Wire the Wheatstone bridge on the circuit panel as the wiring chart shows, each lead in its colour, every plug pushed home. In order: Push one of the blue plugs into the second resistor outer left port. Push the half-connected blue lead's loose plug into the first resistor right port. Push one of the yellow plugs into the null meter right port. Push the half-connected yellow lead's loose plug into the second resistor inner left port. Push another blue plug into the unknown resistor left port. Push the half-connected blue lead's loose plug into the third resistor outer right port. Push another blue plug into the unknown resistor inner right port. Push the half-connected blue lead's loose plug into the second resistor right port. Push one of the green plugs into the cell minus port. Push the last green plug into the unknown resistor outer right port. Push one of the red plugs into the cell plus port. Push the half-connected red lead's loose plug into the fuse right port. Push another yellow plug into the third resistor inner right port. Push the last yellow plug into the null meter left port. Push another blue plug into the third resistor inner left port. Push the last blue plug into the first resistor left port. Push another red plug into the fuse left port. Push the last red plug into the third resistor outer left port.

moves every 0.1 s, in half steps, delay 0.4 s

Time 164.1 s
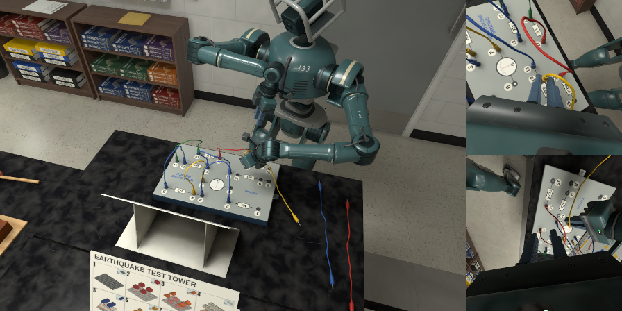C547 R523699486481598497518500402026e468646522 L510737464463579548579499562011e603684431

hold
hold
L500500500
hold
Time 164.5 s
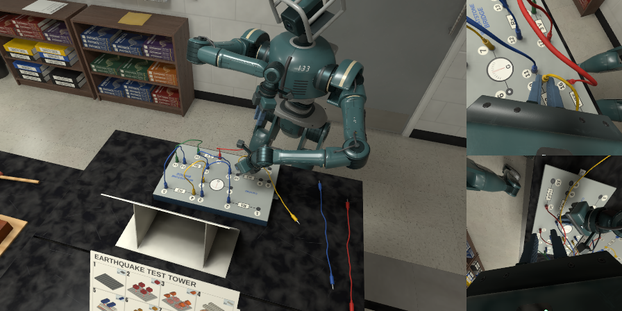C547 R523699486481598497518500402026e468646522 L507747466462579547578500563011e601688432

L498502499
L496508495
L498512493
L499508494
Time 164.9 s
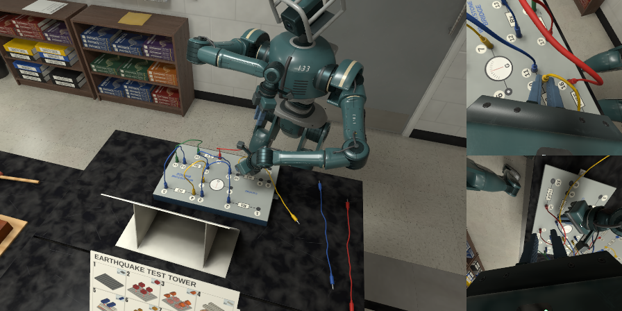C547 R523699486481598497518500402026e468646522 L508747466462579547578500563011e601688432

L500504497
L500506500
L500510500
L500510500
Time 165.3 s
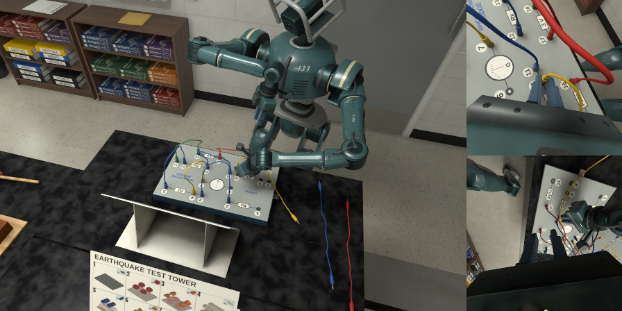C547 R523699486481598497518500402026e468646522 L507749465462579547578500562011e600689432

L500508500
L500506500
hold
hold
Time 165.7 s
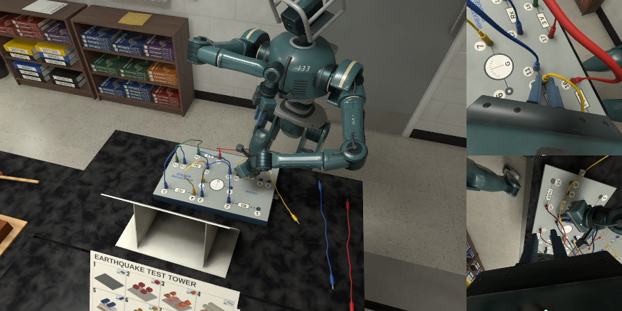C547 R523699486481598497518500402026e468646522 L507751465462579547578500562011e600690432

L500512500
L500520500
L500526500
L500526500
L500524500
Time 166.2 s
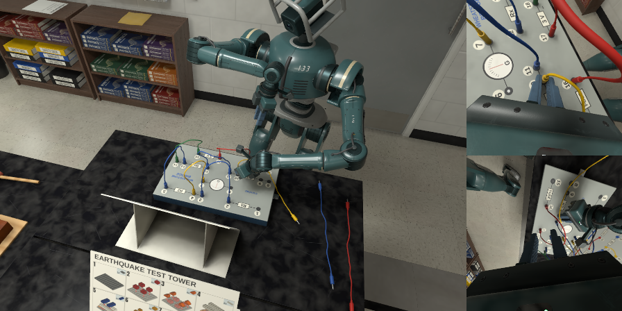C547 R523699486481598497518500402026e468646522 L507751465462579547578500562011e600690432

L500524500
L500518500
hold
hold
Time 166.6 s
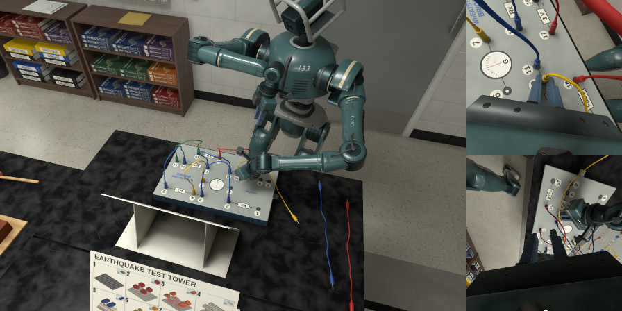C547 R524699486481598497518500402026e468646522 L507754465461579548578500562011e600692433

L500508500
L500500500
L500498500
hold
hold
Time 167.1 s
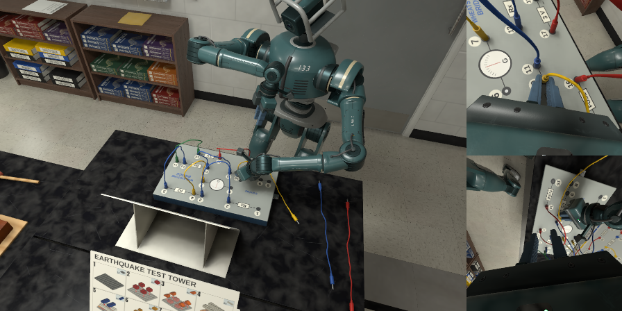C547 R524699486481598497518500402026e468646522 L507755465461579548578500562011e600692433

hold
L500498500500500500511
hold
hold
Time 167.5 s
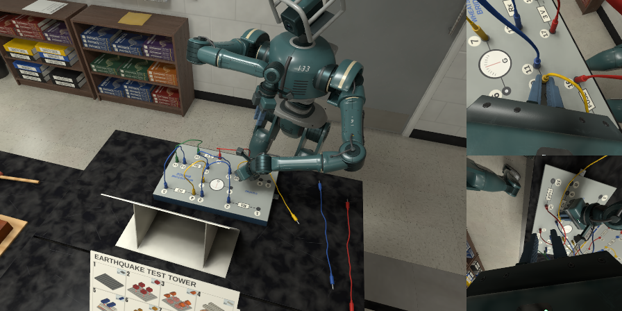C547 R523699486481598497518500402026e468646522 L507755465462579547578500562011e600692433

hold
R497498500 L501496498
R482480504501506498500 L510472487
R463462510501514496500 L520442477498500499500
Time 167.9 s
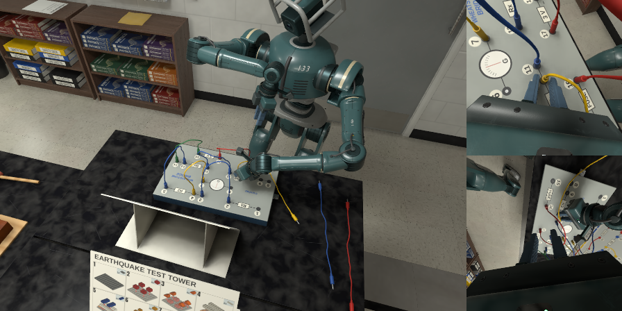C547 R523699486481598497518500402026e468646522 L507754465462579547578500562022e600692433

R441456516500532490500 L526410472490504493500
R423462520499550484500 L528390476484508485500
R410466523499560482500 L530380477472512477500
R409468525497562480500 L531380478463516473504
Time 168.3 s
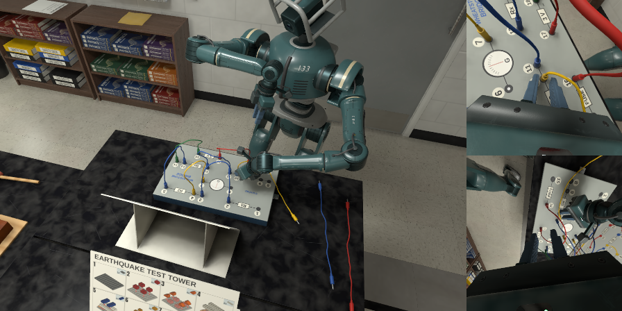C547 R519695487482598498513500401026e465645526 L509748463462580547578500563022e603689431

R410468523494562481500 L536380479459518472500
R410466523492562481500 L544382478456518472500
R410466523490562483500 L559392471455516474500e497400518
R413468523489560484500 L573408465456516475500e516412519
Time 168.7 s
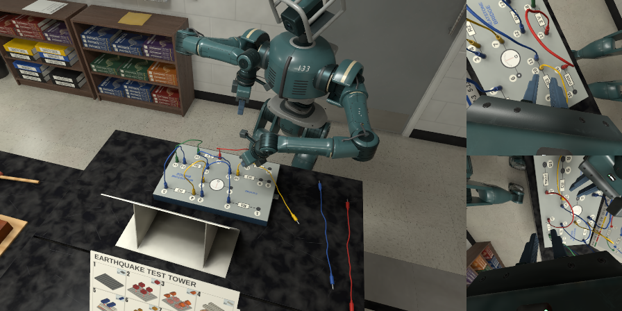C547 R502688492495600501474500404026e453646543 L515724457477591533583500556026e602670430

R416470519491550488500 L592444454455516477500
R427474518493536492500 L601488448455516477500
R456482509495520496500 L598538448454516478500
R485494504 L585576456453516480500
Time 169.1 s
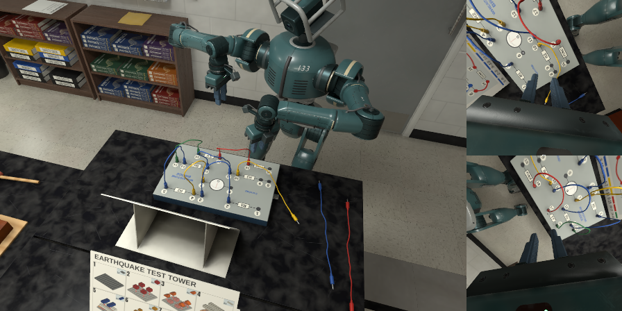C547 R484681497507600493434500425026e446649562 L527701452497600505589501546026e601650433

L568604466453518480500
L549614474455516484500
L536622479455516487500
L526622482461514489500e442552491
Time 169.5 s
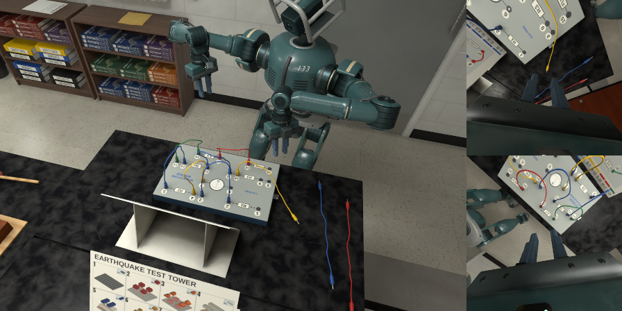C547 R474677499510599488422500437026e445651570 L547707442510595471594501535026e611647433

L520612483475510494500e451552496
L513592482488504499500
L507554490
L502520497
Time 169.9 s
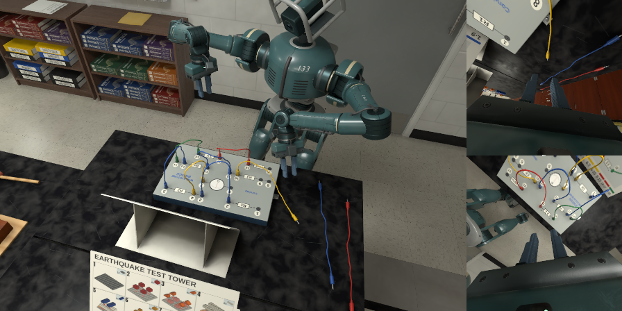C547 R474677499509599488422500437026e445651570 L555732437515580442597500524026e603657431

hold
hold
L500500500
hold
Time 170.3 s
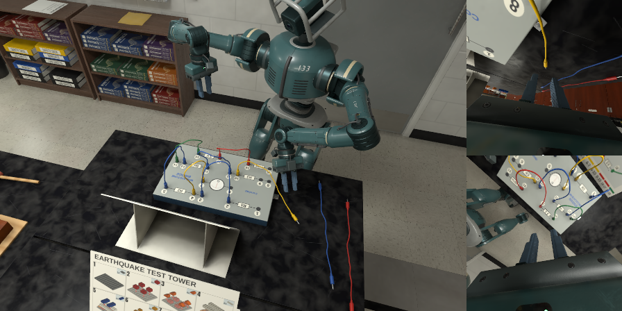C547 R474677499509599488422500437026e444651570 L557744435514577437597500523026e600664430

L504516485500494500500
L510544460500486500500e522546494
L515566444500480500500e523558492
L517570440500478500500e520556497
Re500492503 L514560448500480500500e515550496
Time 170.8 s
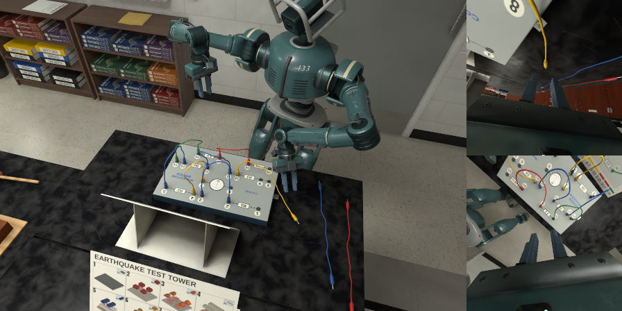C547 R474677499509599488422500437026e444651570 L557745434515577438597500524026e600664430

L512550457500484500500e513548502
L508540469500490500500
L506532482
L503520492
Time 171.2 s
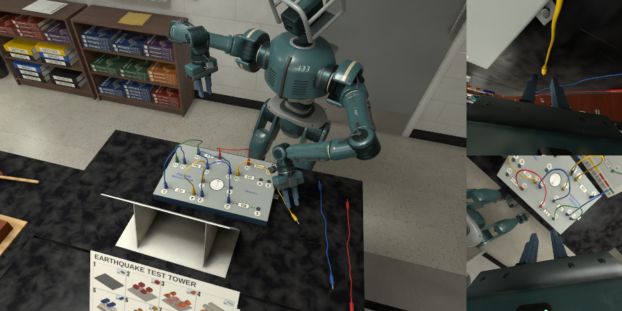C547 R474677499509599488422500437026e445651570 L560759422525577441592500538026e604676430

L501508498
hold
hold
L500504500502500501474
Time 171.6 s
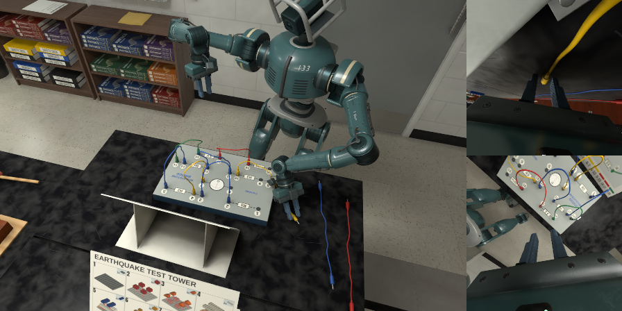C547 R474677499509599488422500437026e445650571 L562765418528576442590500543026e605681430

hold
hold
L495504496499500502500
hold
hold
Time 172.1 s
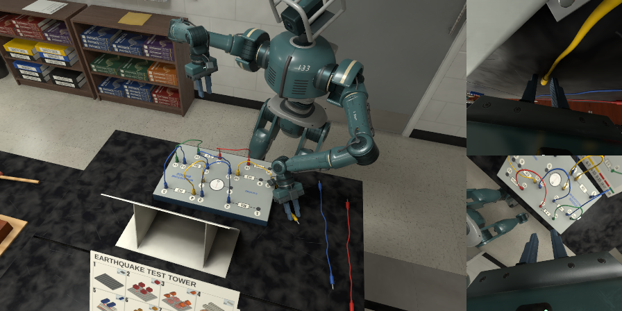C547 R474677499509599488422500437026e445650571 L563765418528577442590499543017e605681430

hold
hold
L497472500
L493440502503500502500
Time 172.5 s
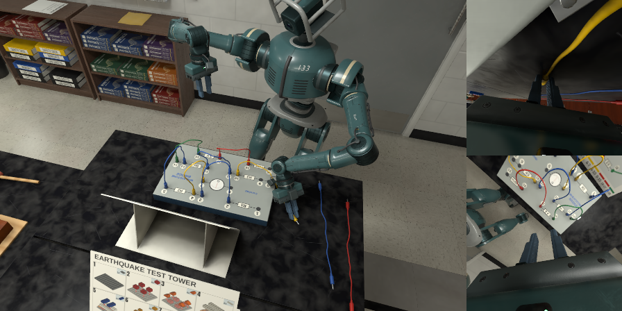C547 R474677499509599488422500437026e445650571 L562765418528576442590500543011e605681430

L480412510517490510500
L467406518534480518500e529448494
Re500502500 L448412526548474526500e526456499
L435428531552472531500e517474500
L425448537553470537500e510496500
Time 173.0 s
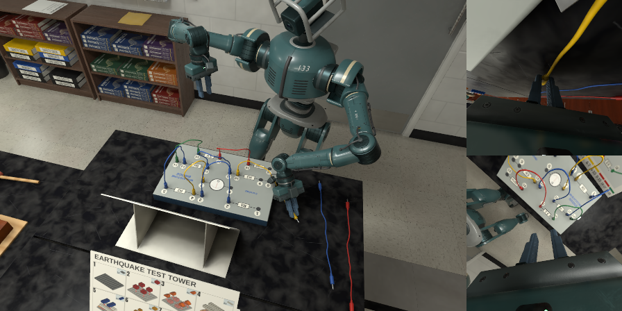C547 R474677499510599488422500437026e445650571 L561758418527578444590500543011e608676429

L417462541550470540500e503510500
L412474544548470543500e503516500
L411484546545470546500
L411492546543470549500
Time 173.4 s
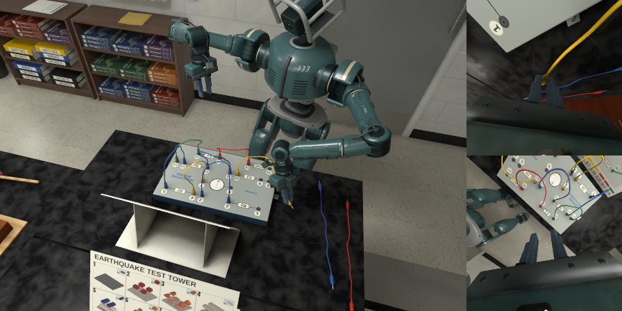C547 R474677499510599488422500437026e445651570 L550741424517596477580500560011e612670429

L411496546540470550500
L411500546536470552500
L411504546534470555500
L412512544531470555500
